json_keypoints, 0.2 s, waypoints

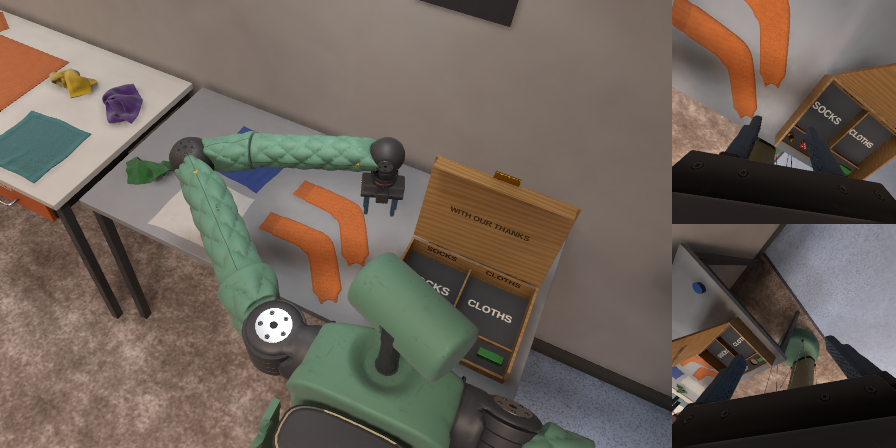R 547 -608 1155, 3 30 -95, -47 -84 -28, 110. L 580 198 1081, 0 0 -100, 34 -94 0, 60. Base. Camera -404 -72 2258, 58 23 -78, 42 -91 4
{"right": {"points": [543.7, -643.5, 1269.7, 577.6, -553.2, 1173.2, 516.7, -662.2, 1137.2]}, "left": {"points": [579.7, 197.9, 1200.8, 593.3, 159.7, 1080.9, 565.8, 235.4, 1080.7]}, "base": [0.0, 0.0, 0.000]}

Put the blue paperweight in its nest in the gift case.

{"right": {"points": [575.1, -647.7, 1237.3, 614.5, -555.6, 1144.6, 541.8, -655.9, 1105.2]}, "left": {"points": [579.5, 198.0, 1200.7, 593.1, 159.9, 1080.8, 565.6, 235.6, 1080.6]}}
